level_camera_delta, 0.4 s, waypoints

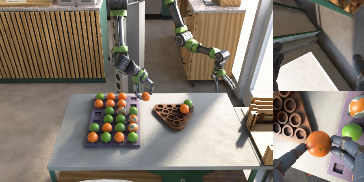R 41 894 1198, 27 95 -15, -94 22 -28, 43, tips 0 -30 145, 12 30 147, -12 30 146. L 599 1077 1506, 35 82 -44, -51 57 65, 126, tips 0 75 145, 12 -74 147, -12 -74 147. Camera 1781, -1 59 81, 100 1 0

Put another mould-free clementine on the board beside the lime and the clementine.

R671514520485447498485t500505499i500495499m500496499 L500500500
